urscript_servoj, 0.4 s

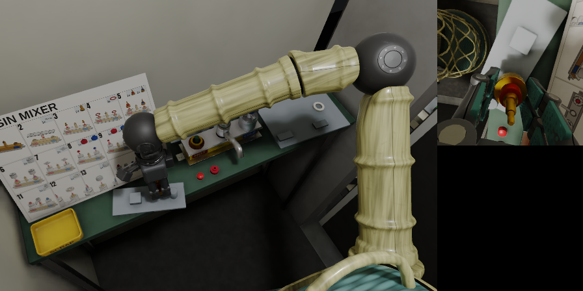R joints 129 12 70 112 -54 -71 -7, 526 141 56, -5 -4 -100, 100 3 -5, 42. Torso joints 464. Base. Camera 147 155 832, 50 -22 -84, -29 -95 8
servoj([2.2458, 0.2144, 1.2134, 1.9574, -0.9398, -1.2429, -0.1167])
rq_move(158)
set_torso([0.464])
set_base([0.000, 0.000, 0.0000])

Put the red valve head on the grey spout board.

servoj([2.2548, 0.2144, 1.2084, 1.9608, -0.9438, -1.2281, -0.1166])
rq_move(181)
set_torso([0.463])
set_base([0.000, 0.000, -0.0002])
